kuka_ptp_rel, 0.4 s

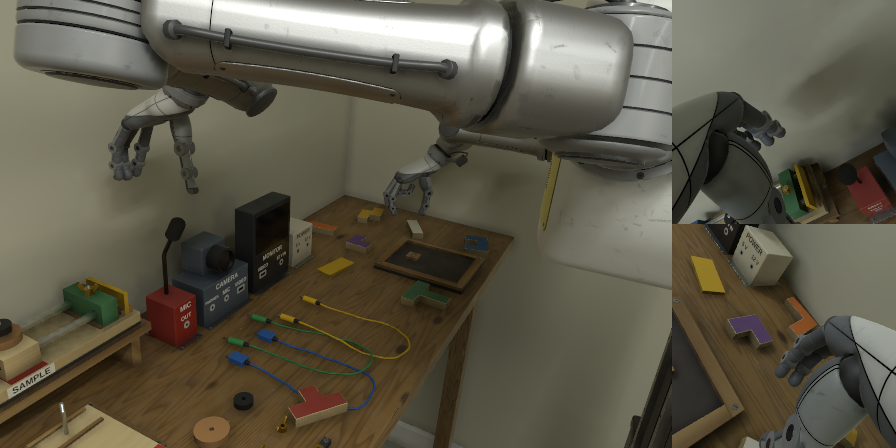R joints -7 57 6 92 78 -58 -35, 482 -612 84, 0 1 -100, 90 43 0, 56, tips 13 14 134, 26 86 136, 6 87 135, -11 43 72. L joints 87 49 -89 113 51 -71 93, 679 79 330, 0 0 -100, -100 0 0, 104, tips 9 10 133, 25 -112 135, 6 -113 135, -11 -113 131. Torso joints 930. Base. Camera 107 721 621, 37 -84 -40, -91 -42 6

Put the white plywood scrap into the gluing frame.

R: PTP_REL {A1 2.36, A2 -0.49, A3 -0.05, A4 -10.46, A5 6.03, A6 -1.36, A7 -13.45}
R: GRIP(55.5)
L: PTP_REL {A1 -0.02, A2 0.08, A3 0.01, A4 0.09, A5 -0.03, A6 0.00, A7 0.03}
